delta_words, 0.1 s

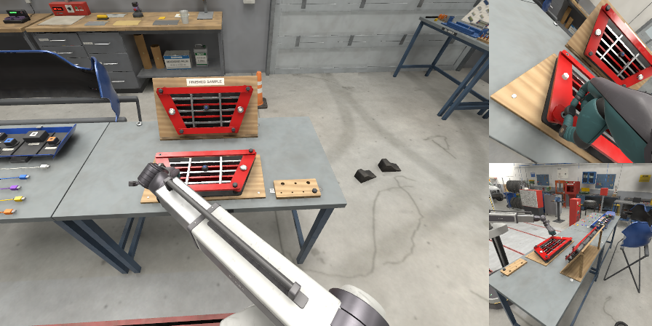R -316 737 556, 0 100 0, -6 0 100, 2, tips 17 31 104, 19 63 104, 7 33 72, -8 29 66, -17 31 58. Base. Head -3 47. Camera 803, 0 73 68, 100 0 0

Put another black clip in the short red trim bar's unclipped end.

R down 3 close 2t500501499i501496498m500500500r500500499l501500501 B500500500
